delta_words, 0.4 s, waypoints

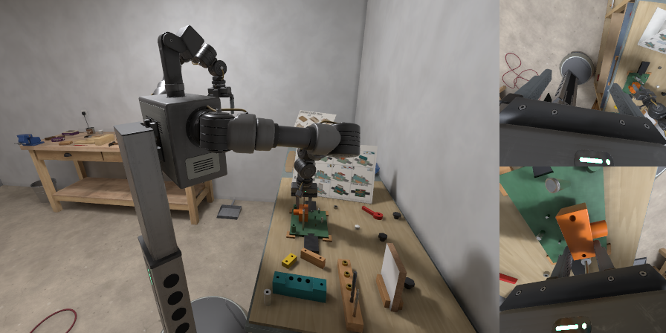R 214 603 974, 3 99 15, -98 0 21, 40. L -156 203 1284, 0 100 0, 94 0 -35, 110. Base. Camera 691, -2 37 93, 100 5 0

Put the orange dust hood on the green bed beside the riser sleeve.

R down 3 tipaway 0 close 10 L right 0 B500500500
